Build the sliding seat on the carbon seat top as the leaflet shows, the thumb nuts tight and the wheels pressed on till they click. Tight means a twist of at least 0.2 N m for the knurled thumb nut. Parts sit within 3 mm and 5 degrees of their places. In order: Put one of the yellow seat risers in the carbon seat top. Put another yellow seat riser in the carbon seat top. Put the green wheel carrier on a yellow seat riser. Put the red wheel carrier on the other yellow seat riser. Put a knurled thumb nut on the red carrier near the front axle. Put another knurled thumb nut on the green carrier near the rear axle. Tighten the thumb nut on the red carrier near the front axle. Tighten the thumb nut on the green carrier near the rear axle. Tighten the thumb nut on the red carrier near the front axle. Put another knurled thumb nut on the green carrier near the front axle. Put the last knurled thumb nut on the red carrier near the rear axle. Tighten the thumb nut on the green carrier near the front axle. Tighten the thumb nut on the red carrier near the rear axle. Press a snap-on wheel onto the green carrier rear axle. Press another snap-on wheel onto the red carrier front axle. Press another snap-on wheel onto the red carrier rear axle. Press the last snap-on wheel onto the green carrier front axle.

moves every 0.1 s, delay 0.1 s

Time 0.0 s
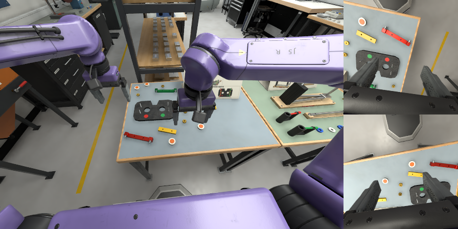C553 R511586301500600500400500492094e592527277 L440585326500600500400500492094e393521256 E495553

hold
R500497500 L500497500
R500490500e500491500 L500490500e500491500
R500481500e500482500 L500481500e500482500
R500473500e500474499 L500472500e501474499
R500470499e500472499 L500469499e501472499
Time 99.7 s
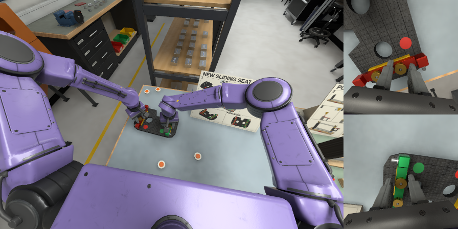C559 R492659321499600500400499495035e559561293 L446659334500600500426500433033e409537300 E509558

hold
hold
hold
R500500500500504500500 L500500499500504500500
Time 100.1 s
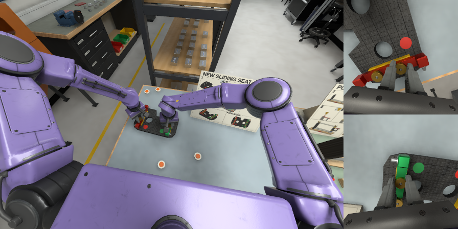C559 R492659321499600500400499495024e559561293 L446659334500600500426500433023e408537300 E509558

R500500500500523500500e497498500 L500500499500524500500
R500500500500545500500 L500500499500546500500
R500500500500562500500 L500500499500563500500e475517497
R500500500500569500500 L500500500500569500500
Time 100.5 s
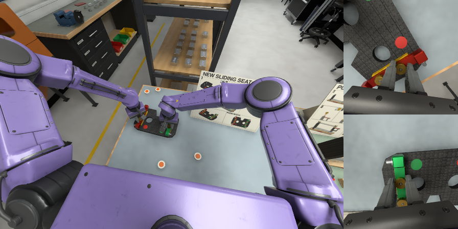C559 R492659321499600500403499525024e558561293 L446659334500600501409500458023e406538300 E509558

R500500500500572500500 L500500500500571500500e475521496
R500500500500572500500 L500500500500572500500
R500500500500573500500 L500500500500572500500e479520495
R500500500500573500500 L501500500500573500500
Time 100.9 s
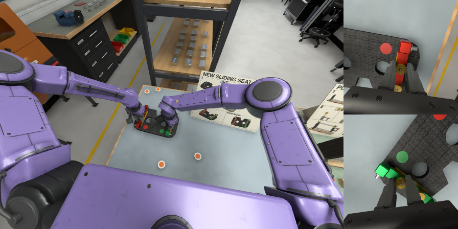C559 R492659321499600500452499588024e559561293 L446659334500600500407500538023e398545299 E509558

R500500500499573500500 L501500500501572500500e484518496
R500500500499572500500 L501500500501572500500
R500500499499572500500 L501500500501572500500e487517496
R500500499500572501500 L501500500501573500500
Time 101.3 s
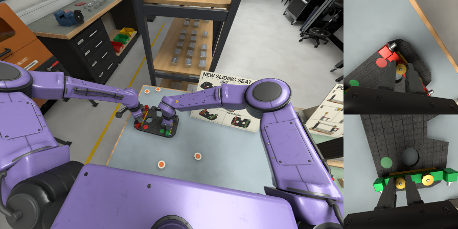C559 R492659321500600500533500594024e559562293 L446659334500600500466500594023e393550297 E509558

R500500499500573501500e501500500 L501500500501573500500e489515496
R500500499500573501500 L501500500501572500500
R500499499500572501500 L501499500501572500500e491513496
R500499499499572501500 L501499500501572500500
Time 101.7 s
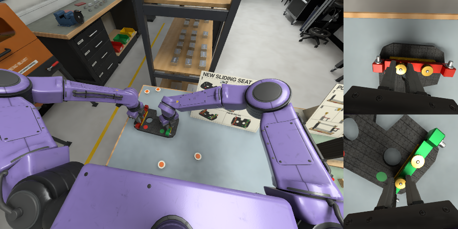C559 R492659321500600501592500539024e560562293 L446659334500600500546500589023e389555296 E509558

R500499500499572501500 L501499499501573500500
R500499500499573501500 L501499499501573500500e494510497
R500499500500573500500 L500499499500572500500
R500499500500573500500 L500499499500572500500e494511497
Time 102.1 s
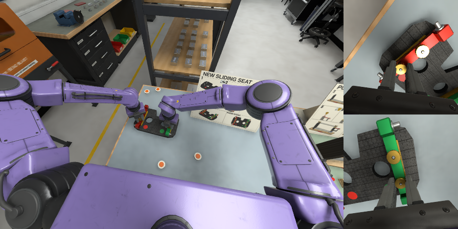C559 R492659321500600500591500459024e560563293 L446659333500600500597500525023e387558295 E509558

R500499500500572500500 L500499500500572500500
R500499500500572500500 L500499500500573500500
R500499500500573500500e502503500 L500499499500573500500e495509497
R501499500500570500500 L501499498500570500500
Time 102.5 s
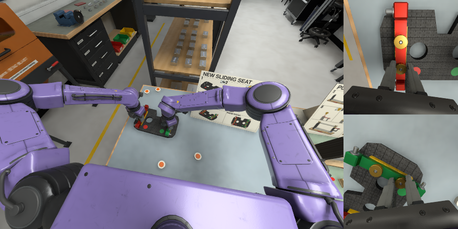C559 R492659320500600500532500405024e561565294 L446659334500600500584500446024e385561294 E509558

R500499501500551500500 L501499498500551500500
hold
hold
hold
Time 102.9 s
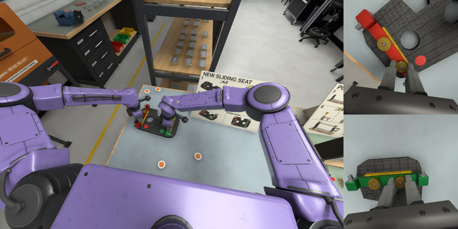C559 R492659320500600499479499402024e562566294 L446659334500600501546500411023e384563294 E509558

hold
hold
R500499501501501501518 L502499497500501500518
hold
hold
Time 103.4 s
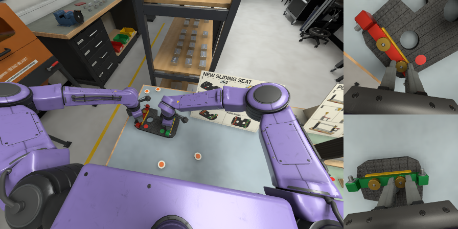C559 R492659321500600500478500402035e562566294 L446659334500600501545500411025e384563294 E509558

hold
R500495499 L500495499
R500486499 L500486500
R499476492498494500500 L500476503500494500500
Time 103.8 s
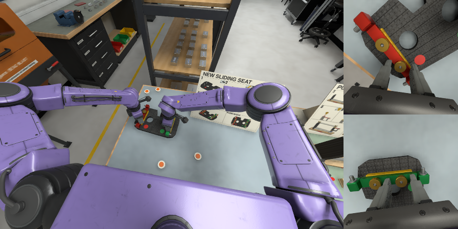C559 R492658321499600500477500403042e562566294 L446659334500600501544501410041e384563294 E509558

R496470478495482502500 L500469510502482499500
R493473460490467505500 L501472518503467498500e498490496
R489482443486453508500 L501482527505452497500e504492502
R487492432484444511500 L501492533506442496500e509492507
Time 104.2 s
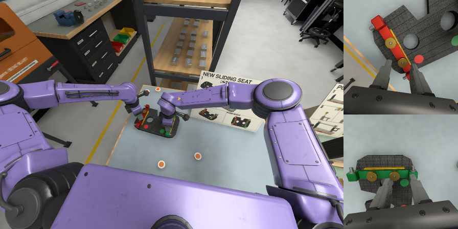C559 R490650315498600495494495400042e564561293 L446650336501600503558502419041e383560292 E509558

R486497427483439515500 L501497537507437495500e512492510
R486499424483438519500 L501499538507435494500e514491511
R486498424484438523500 L501499537507435493500e514493511
R486501427485443524500 L500499537507435491500e515494511
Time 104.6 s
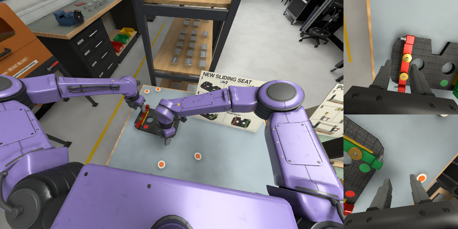C559 R486648292493596474557483420042e566564293 L447648348502599510597501475041e387557295 E509558

R488507435487450524500 L500499536508435490500e515494511
R491518450490462519500 L500499537508436488500e516494511
R494529469493477513500 L501499537508436487500e517494511
R497533485496489507500 L501499537508436486500e518495511
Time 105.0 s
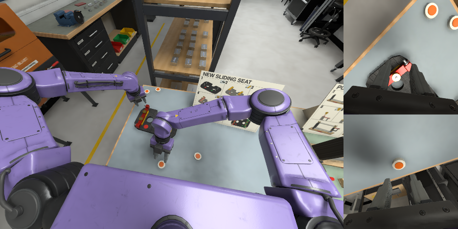C559 R481650271490589455595495469042e566572294 L447648360501598520588489547041e392555299 E509558

R499529494 L501499537507436484500e519497512
R501520498500499501500 L501499537508437482500e519496511
R500511499 L500499537508438481500e519498511
L500499536508438480500e519500511
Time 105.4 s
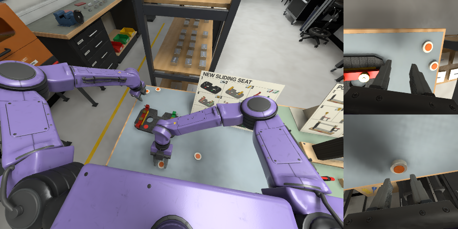C559 R481660266489586451598500479042e564579293 L447648372501596528531473591041e398554302 E509558

R500501500 L500498536508438479500
L500499536508439477500
L501499537509440476500
L501498537509440474500e521504510
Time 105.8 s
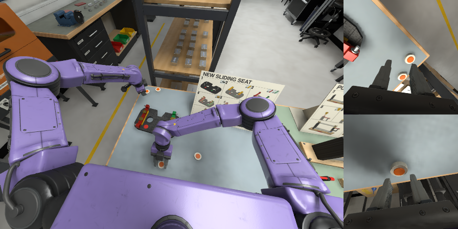C559 R481661267490587451598500479042e564580293 L447648384500593537458467584041e405554306 E509558

R500500500 L501498536509441473500e521506510
L500502534509443473500e521509510
L500509532508448475500
L500519525507459480500
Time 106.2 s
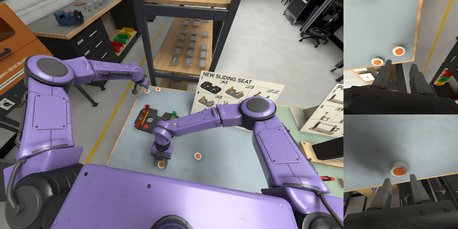C559 R481661267489587451598500479042e564580293 L448648397499589545407482533041e412555309 E509558

L500530516504474487500
L500533508503487493500
L500529503
L500520500
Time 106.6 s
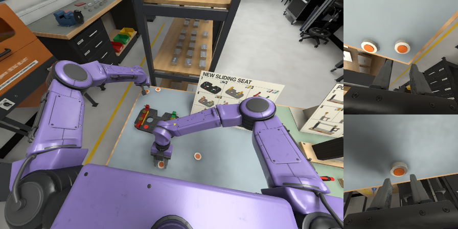C559 R481661267489587451598500479042e563580293 L448656403497587550400499496041e419562312 E509558

L500511499500500500500
hold
hold
hold
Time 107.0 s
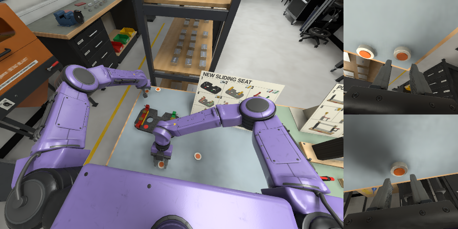C559 R481661267489587451598500479042e563580293 L448661404497587550400500495041e421565313 E509558

hold
R500500500500500500518 L499500500500500500518
hold
hold
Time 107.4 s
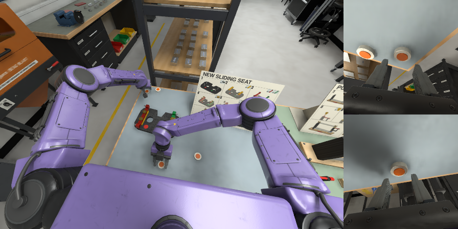C559 R481661267489587451598500479059e564580293 L448661404497587550400500495059e421565313 E509558

hold
R500504500 L500504499
R500511499 L501511499
R499517499 L501517499
R499518499 L501518500
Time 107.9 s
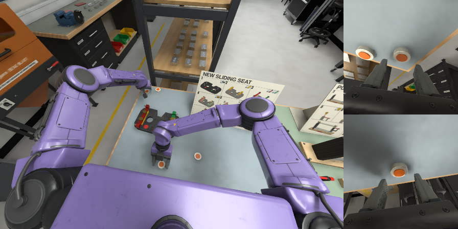C559 R481662267490587451598500479060e563581293 L448662403498587550400500495059e422566313 E509558

R500514499 L500514500
R501509500
hold
R500501500
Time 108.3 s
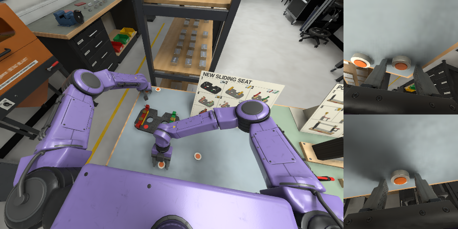C559 R481667266490587451598500479060e562584293 L448667403497587550400500495059e423569314 E509558

hold
hold
R500500500500500500460 L500500500500500500460
R500500500500500500460 L500500500500500500460
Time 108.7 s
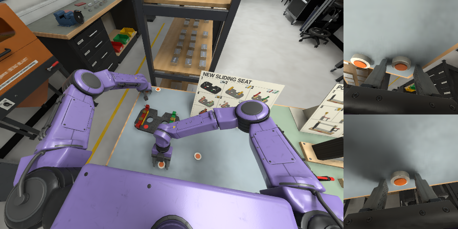C559 R481668266489587451598500479045e562584293 L448667403497587550400500495059e423569314 E509558

R500500500500500500460 L500500500500500500460
R500500500500500500490 L500500500500500500490
R500495499500500500490 L500495500500500500490
R500486499500500500490 L500486500500500500490e494491498
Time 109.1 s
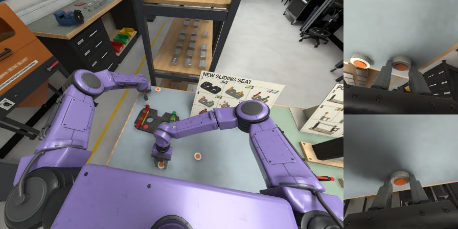C559 R480668266490587451598500479039e562584293 L448667403497587550400500495038e423569314 E509558

R500472500 L500471500e489481496
R500458501 L500455500e484472493
R505452509504495506500 L499451493496496492500
R512457525511488516500 L497458481489489479500
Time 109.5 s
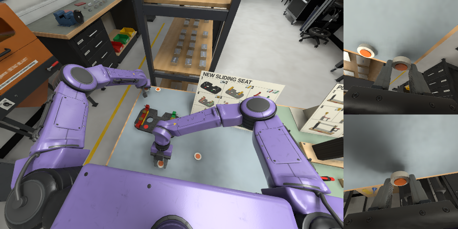C559 R480658267489587452598500479039e564580293 L448657403498586550400500495038e420564313 E509558

R521469543519480526500 L494472471481482466500
R527484558525474534500 L493486464475477458500
R530494565531471536500 L493495461470475456500
R532499569535470536500 L492499459466475457500
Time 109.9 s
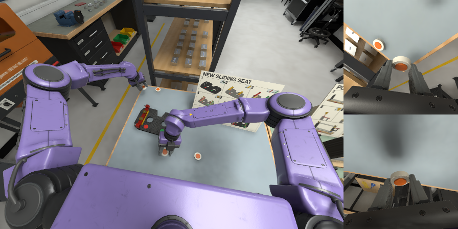C559 R487648281472590467595531504039e579572291 L446649394521592533409531471038e406560308 E509558

R533500569540470533500 L492499459462475459500e470533486
R534500570543471530500 L490498458458476462500
R534500570547473526500 L489498458454478466500
R534499570550474523500 L488497458451480469500
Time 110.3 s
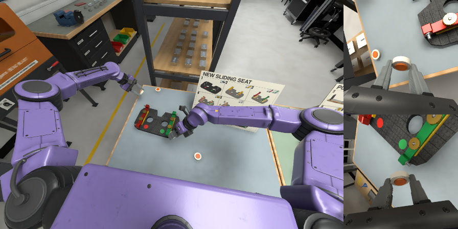C559 R498648304445583492569550553039e600576279 L443648381556583505442543431038e394569303 E509558

R535499569552477519500 L490500461452484474500
R535498568553479516500 L493507465456487478500
R532502564550483512500 L498517471465492484500
R526510555544487509500 L503529480477495490500
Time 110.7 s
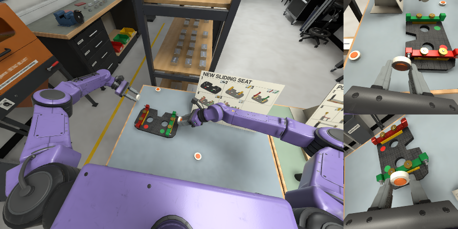C559 R509647326427566519540518590039e611584267 L439649368578559479466513407038e395579303 E509558

R516521543534491507500 L506533488487497494500
R506531528522495504500 L506530493
R498534515 L505521496
R494529506 L503512498500500500500
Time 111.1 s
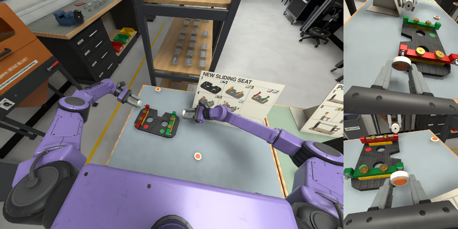C559 R515656340420550533530485594039e610601261 L441660364583550473469500405038e403592305 E509558

R493520501501500501500 L501505499
R495510500
hold
hold
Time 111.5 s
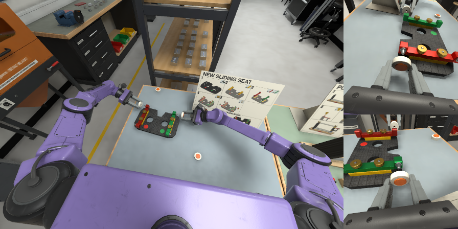C559 R513661341420549534530484594039e608604262 L441661363582550473469500405038e405593305 E509558

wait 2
R500500500
R498500501 L502500499
R492500503 L507499497
R488500504 L511499496500499500500
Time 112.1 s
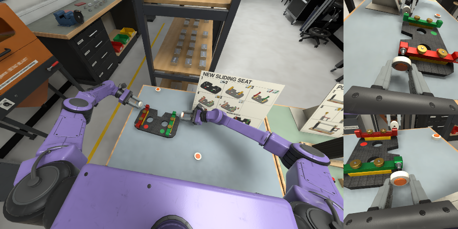C559 R513661341420549534530485594039e607605262 L442661363582550473469500405038e404593305 E509558

R487500504501500500500 L511499495
R489500503 L510500496
R491500502 L507500497
R493500503 L508499497
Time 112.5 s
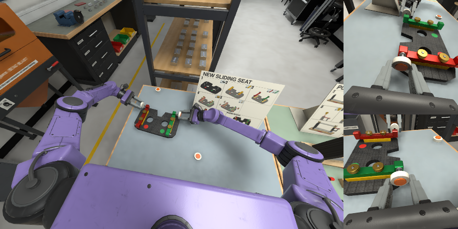C559 R509661343420549534530484594039e605605264 L445661362583550474470500405038e402590304 E509558

R491500503 L509499497
R491499503 L509499497
hold
hold
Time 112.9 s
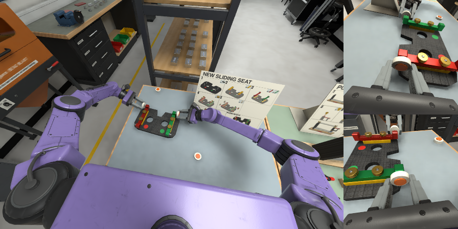C559 R506661344420549534530484594039e603605266 L448661361582550474470500405038e401589304 E509558

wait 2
R498500500 L503499499
R495500501 L505499498
R493500502 L507499498
R493500502 L507499498
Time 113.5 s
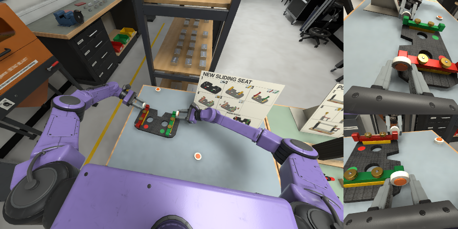C559 R505661344420549534530484594039e602605267 L449661361582550474470500405038e400588304 E509558

R492500502 L509499497
R491500502 L510499497
hold
hold
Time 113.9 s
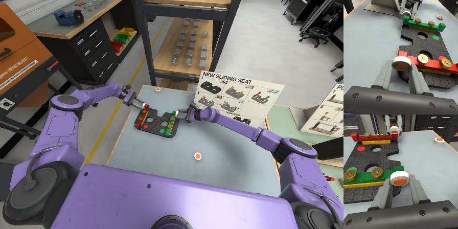C559 R505661344420549534530484594039e602605267 L449661361582551475471500404038e400587304 E509558

hold
R495500500 L506499499
R497500500 L503499500
R500500499 L501499500
R501500498 L499499500
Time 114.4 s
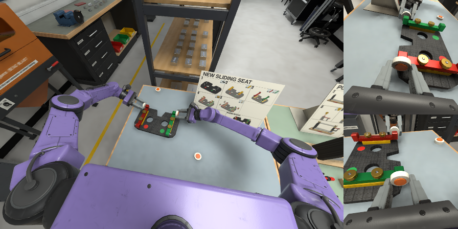C559 R505661344420549534530484594039e602605267 L449661361582551474470500405038e400588304 E509558

L498499500
R502500499
hold
hold
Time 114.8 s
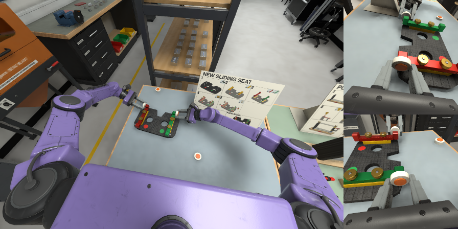C559 R505661344420549534530484594039e602605267 L449661361582550474470500405038e400588304 E509558

hold
R502500499500501500521 L498499500500499500522
hold
hold
hold
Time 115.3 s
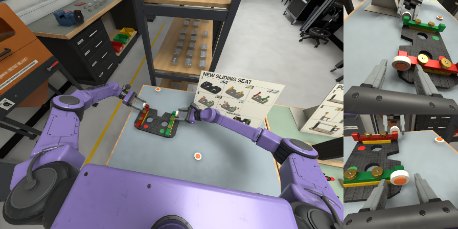C559 R505661344420549534530484594060e602605267 L449661361583550475470500404060e400588304 E509558

R504497499 L496497501
R511492496 L488492503
R515479494499500500500 L484479505e492493497
R515463492 L487462505502501500500e484483495
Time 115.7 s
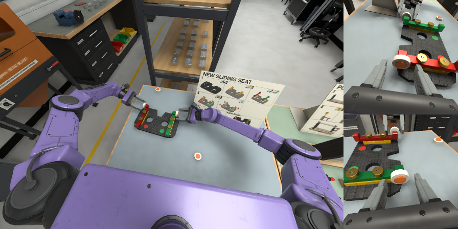C559 R507660343420549535531484594060e604605266 L446659361583550475471500404060e400588304 E509558

R512456483489502497500 L497456511512505502500
R513464467473505492500 L509464523530510505500
R516479450458510486500 L519479535545517509500
R520493440450515481500 L526492543555522513500
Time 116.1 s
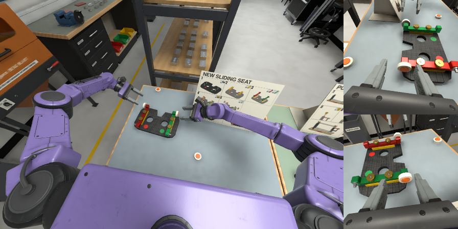C559 R511647336423558528533498594060e610593265 L446647367580557480464517408060e395581303 E509558

R523501435447519477500 L528499547558525517500
R524505433448522473500 L528502548558528520500
R524505432451525469500 L527503548556531523500e518488512
R524504431454526465500 L526502549553534527500e524491513
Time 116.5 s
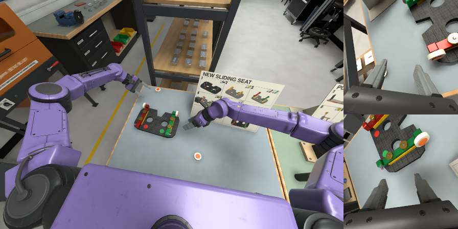C559 R519647312447585496561541568060e612573268 L456647384562578505431558456060e399573306 E509558

R525502431458528462500 L526502549549535531500
R526501432462528458500 L527501549545536535500
R525503435467527457500 L526504546540536537500
R523508441472524458500 L524509542535533536500
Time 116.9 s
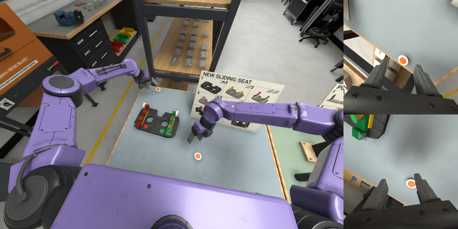C559 R526648292476592470589533531060e608565272 L464648397542587526409540510060e408571310 E509558

R518517453479519466500 L519518534527527530500
R512529470487512477500 L512530523518517520500
R506533484493507487500 L506534512510509512500
R503530493 L502531505
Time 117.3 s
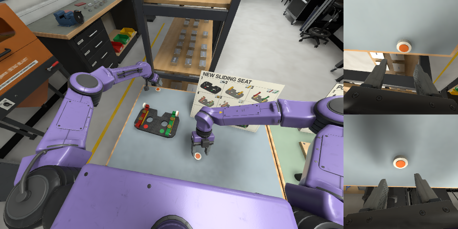C559 R531654278500587452600503506060e599563279 L470654408525587543410504544060e423572314 E509558

R501520497 L501522501
R500511499
L500505499
R500501500
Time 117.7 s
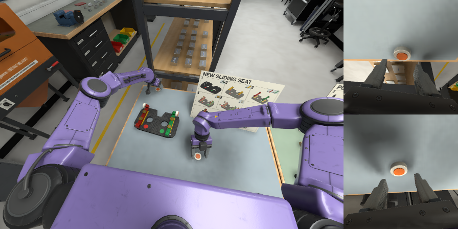C559 R531661277502587450600500505060e597567281 L470661408523587545411500546060e427577314 E509558

hold
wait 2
R500507499 L500507499
R500514499 L501515499
R500519498 L501519499
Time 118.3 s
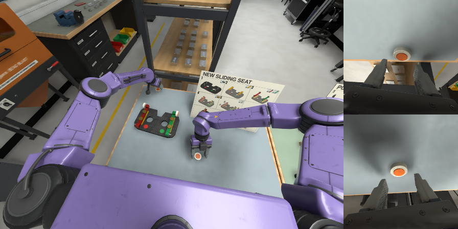C559 R531661277502587450600500505060e597568282 L470661408522587545411500545060e427578314 E509558

R499517499 L501518499
R500512500 L499511500
hold
L500501500
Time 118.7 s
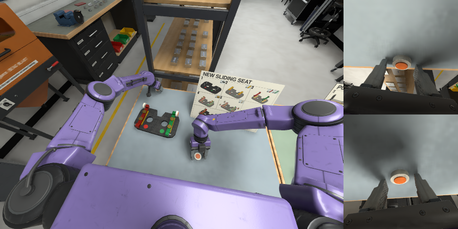C559 R531667276502586450600500505060e595571282 L470667408522587544411500545060e429582314 E509558

hold
hold
hold
R500499500500499500460 L500500500500500500460
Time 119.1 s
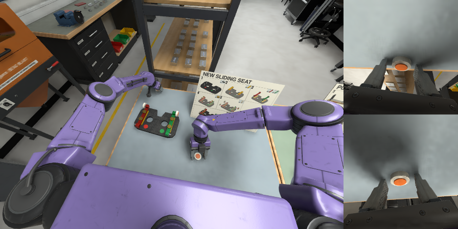C559 R531668276502587450600500505060e595571283 L470667408522587545411500545060e429582314 E509558

R500499500500499500460 L500500500500500500460
R500500500500500500460 L500500500500500500460
R500500500500500500490 L500500500500500500490
R500495500500500500490 L500495500500500500490
R500486500500500500490 L500487500500500500490
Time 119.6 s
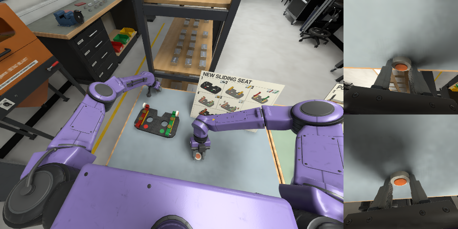C559 R531667276503587450600500505039e595571283 L470667408522587545411500545038e430582314 E509558

R499471500 L500473500e487482500
R499456499 L500459499e482474500
R495451503503496508500 L495452491496497495500
R487458511508490521500 L487454476490490487500
